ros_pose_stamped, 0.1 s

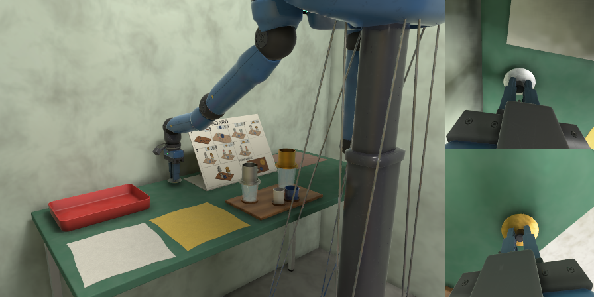R 214 -481 39, 0 0 -100, -65 -76 0, 16. L 671 221 38, 0 0 -100, -100 1 0, 16. Base. Camera -635 949 552, 77 -59 -26, -61 -79 -1
right_pose: {position: {x: 0.2135, y: -0.4813, z: 0.0388}, orientation: {x: -0.939, y: 0.345, z: -0.001, w: 0.001}}
right_gripper: {position: 0.0164}
left_pose: {position: {x: 0.6713, y: 0.2214, z: 0.0384}, orientation: {x: 0.703, y: -0.711, z: -0.002, w: 0.001}}
left_gripper: {position: 0.0164}
base: {forward: 0.0000, left: 0.0000, turn_left: 0.000}

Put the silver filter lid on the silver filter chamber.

right_pose: {position: {x: 0.2128, y: -0.4817, z: 0.0646}, orientation: {x: -0.939, y: 0.345, z: -0.001, w: 0.000}}
right_gripper: {position: 0.0116}
left_pose: {position: {x: 0.6705, y: 0.2210, z: 0.0640}, orientation: {x: 0.703, y: -0.711, z: -0.001, w: 0.001}}
left_gripper: {position: 0.0115}
base: {forward: 0.0000, left: -0.0001, turn_left: 0.000}
